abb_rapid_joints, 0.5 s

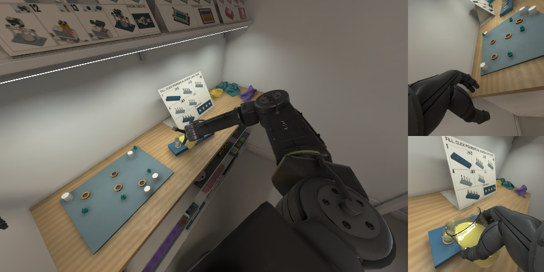R joints 90 49 -119 98 35 -57 135, 609 -271 959, 32 27 -91, 64 -77 0, 62, tips 13 4 105, 18 78 106, 4 79 105, -11 79 102, -24 75 92. L joints 42 54 -28 60 87 -69 -54, 573 448 962, 0 0 -100, -77 64 0, 50, tips 13 -8 105, 20 -71 105, 5 -71 105, -8 -34 56, -18 -33 50. Torso joints 810. Base. Head -35 44. Camera 122 -47 1484, 59 -42 -69, -57 -82 0
T_ROB_R: MoveAbsJ [89.9,49.3,-118.5,97.5,34.7,-56.7,135.4], vmax, fine, tool0;
T_ROB_R: g_MoveTo 61.9;
T_ROB_R: Set_thumb [13.2,3.8,104.5];
T_ROB_R: Set_index [17.7,77.7,105.5];
T_ROB_R: Set_middle [3.6,78.8,105.4];
T_ROB_R: Set_ring [-10.8,78.9,102.1];
T_ROB_R: Set_little [-23.5,74.8,91.8];
T_ROB_L: MoveAbsJ [42.0,53.6,-28.4,59.8,87.3,-68.6,-54.4], vmax, fine, tool0;
T_ROB_L: g_MoveTo 50.5;
T_ROB_L: Set_thumb [12.8,-7.5,104.8];
T_ROB_L: Set_index [20.1,-70.5,105.3];
T_ROB_L: Set_middle [4.8,-70.7,105.3];
T_ROB_L: Set_ring [-8.3,-33.6,55.6];
T_ROB_L: Set_little [-18.0,-33.1,50.0];
Set_torso [809.6];
Set_base [0.0,0.0,0.0];
Set_head [-35.0,43.6];

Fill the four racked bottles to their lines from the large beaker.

T_ROB_R: MoveAbsJ [92.3,46.7,-119.1,95.8,41.2,-60.7,129.0], vmax, fine, tool0;
T_ROB_R: g_MoveTo 47.0;
T_ROB_R: Set_thumb [15.3,44.8,95.4];
T_ROB_R: Set_index [17.4,56.0,104.6];
T_ROB_R: Set_middle [3.3,65.4,104.3];
T_ROB_R: Set_ring [-10.5,74.0,102.2];
T_ROB_R: Set_little [-23.7,74.7,92.3];
T_ROB_L: g_MoveTo 50.6;
T_ROB_L: Set_thumb [12.9,-7.6,104.8];
T_ROB_L: Set_index [20.1,-70.7,105.3];
T_ROB_L: Set_middle [4.7,-70.9,105.4];
T_ROB_L: Set_little [-18.0,-33.1,49.4];
Set_base [0.0,-0.1,0.0];
Set_head [-34.9,43.6];
